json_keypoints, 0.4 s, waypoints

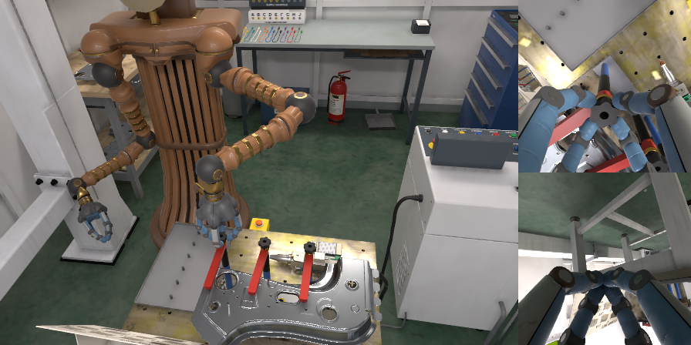R 467 -279 -6, 58 58 -58, -7 74 67, 6, tips 0 -14 178, 11 -2 179, 1 11 179, -10 -1 179. L 701 344 312, 0 0 -100, -100 -4 0, 35, tips 0 28 177, 28 0 178, -1 -27 178, -26 0 178. Base. Camera 1513 615 1233, -78 -12 -62, -12 99 -5
{"right": {"points": [397.2, -348.4, 63.5, 467.6, -288.9, -14.4, 465.8, -269.6, 3.1], "thumb": [0.0, -14.4, 178.2], "index": [11.2, -2.2, 178.6], "middle": [1.1, 11.3, 178.6], "ring": [-10.4, -0.7, 178.9]}, "left": {"points": [701.2, 344.0, 432.3, 673.9, 342.6, 312.2, 729.0, 344.8, 312.3], "thumb": [0.0, 27.6, 176.9], "index": [28.4, -0.5, 177.8], "middle": [-0.5, -27.1, 178.0], "ring": [-26.0, -0.2, 178.3]}, "base": [0.0, 0.0, 0.000]}

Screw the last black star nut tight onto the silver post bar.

{"right": {"points": [397.1, -348.5, 63.3, 467.3, -286.6, -12.4, 466.0, -271.9, 1.0], "thumb": [0.0, -12.1, 176.9], "index": [6.1, -3.2, 176.8], "middle": [0.8, 8.0, 176.8], "ring": [-6.2, 0.0, 176.6]}, "left": {"points": [700.4, 343.8, 432.7, 684.8, 356.3, 312.7, 715.3, 329.7, 312.8], "thumb": [0.0, 19.3, 172.9], "index": [12.3, -0.1, 170.2], "middle": [0.0, -11.6, 170.4], "ring": [-8.3, -1.3, 169.4]}, "base": [-0.1, 0.0, 0.000]}
